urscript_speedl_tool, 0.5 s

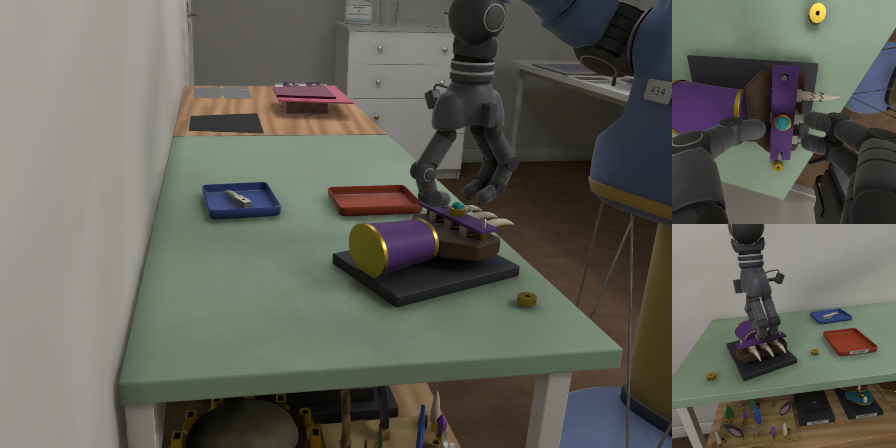R 192 307 947, 0 100 0, 86 -1 51, 43, tips 0 -34 159, 15 32 160, -15 32 160. Camera 1225, 1 34 94, 100 -3 0

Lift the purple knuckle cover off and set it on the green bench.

speedl(in_tool([0.000, 0.001, 0.037, 0.00, 0.00, 0.00]), a=5)
rq_move(182)
set_thumb([0.000, 0.000, 0.000])
set_index([0.000, 0.000, 0.000])
set_middle([0.000, 0.000, 0.000])
